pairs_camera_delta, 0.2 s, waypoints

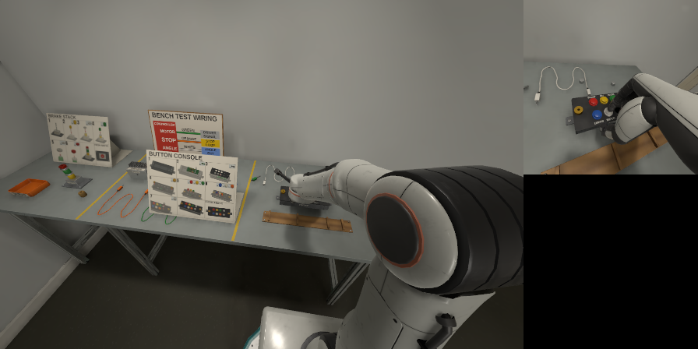R 169 105 859, -18 55 82, 73 -49 48, 18, tips 22 39 176, 22 95 178, 9 61 103, -14 56 90, -31 57 80. Base. Head 8 41. Camera 1578, 0 -75 -66

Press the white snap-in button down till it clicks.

position x=+0 y=+13 z=+10 rotation rx=-0.2 ry=-0.2 rz=+0.1 grip=-1 thumb thumb_x=+0 thumb_y=+0 thumb_z=+0 index index_x=-1 index_y=+0 index_z=+0 middle middle_x=+0 middle_y=+1 middle_z=+2 ring ring_x=+0 ring_y=+0 ring_z=+2 little little_x=+0 little_y=+0 little_z=+2 | base forward=+0 left=+0 turn_left=+0.0 | head pan=-0.1 tilt=+0.0
